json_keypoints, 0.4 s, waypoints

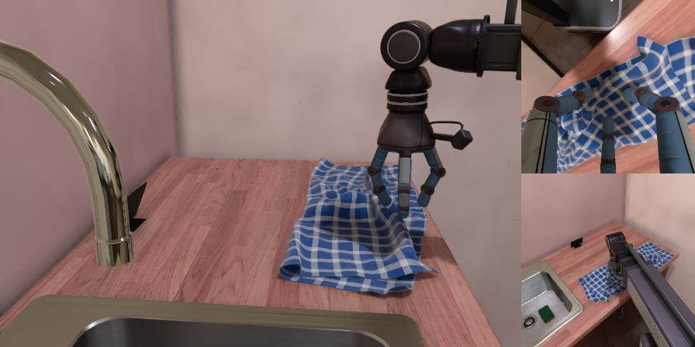R 219 -453 80, -4 4 -100, 88 -47 -5, 49, tips 0 -33 147, 28 17 147, -28 16 147. Camera 896 -37 369, -63 -71 -30, -75 66 -1
{"arm": {"points": [222.9, -457.6, 199.5, 188.3, -437.3, 81.3, 249.0, -469.3, 78.0], "thumb": [0.0, -32.5, 146.8], "index": [28.0, 16.6, 146.7], "middle": [-27.7, 16.2, 146.9]}}

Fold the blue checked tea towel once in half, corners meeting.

{"arm": {"points": [298.2, -389.1, 200.1, 273.0, -352.5, 83.5, 311.5, -408.8, 77.7], "thumb": [0.0, -32.6, 146.8], "index": [28.0, 16.8, 146.7], "middle": [-27.8, 16.2, 146.9]}}
